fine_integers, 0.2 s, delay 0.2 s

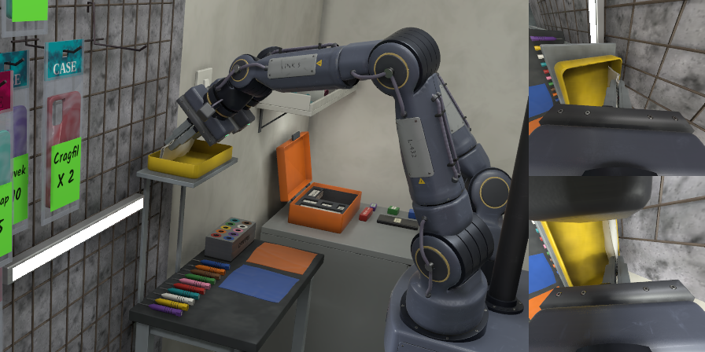R 641 80 357, 70 11 -70, 70 5 71, 2. L 632 190 356, 71 0 -71, 71 5 71, 2. Base. Camera -66 1416 713, 36 -89 -28, -91 -40 10
64129,8016,35741,16960,18702,8168,236,63225,18986,35619,17041,18008,7083,242,0,0,0

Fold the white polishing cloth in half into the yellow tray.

62706,7862,35002,16959,18705,8159,316,61848,18858,34991,17006,18007,7112,319,0,-13,0
